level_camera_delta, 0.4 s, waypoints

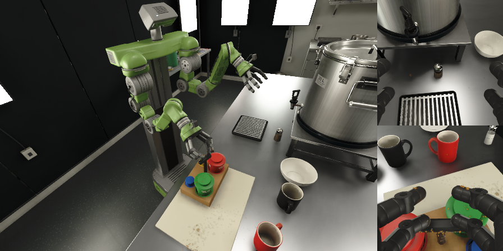R 31 544 506, 53 56 -63, -76 0 -64, 27, tips 18 -23 145, 18 21 145, -18 20 145, -18 -20 145. L 354 412 876, 63 61 -48, -60 -1 -80, 110, tips 18 63 147, 18 -63 147, -18 -63 147, -18 63 147. Base. Camera 751, -5 60 79, 100 8 0

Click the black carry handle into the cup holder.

R501519500500500500488t500508498i500488497m500488497r500511497 L500500500500500500501t500500500i500500500m500500500r500500500 B500500500
